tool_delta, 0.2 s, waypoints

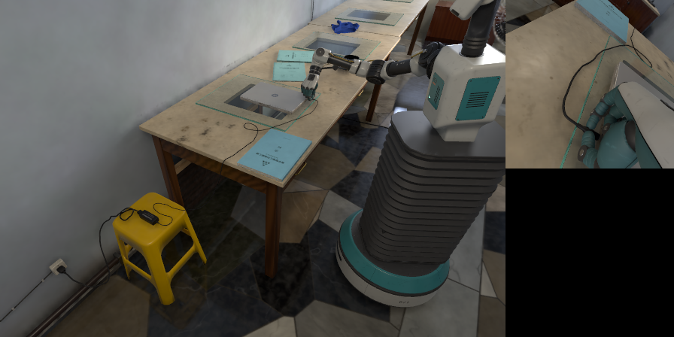R 305 790 1505, 0 100 -9, -53 -8 -84, 0, tips 18 35 106, 19 53 108, 7 44 64, -10 41 57, -21 41 52. Base. Camera 1579, -1 65 76, 100 2 0

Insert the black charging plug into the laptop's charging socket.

R498499499520500501500t502520488i504482487m500501500r499501499l500501499 B500500500
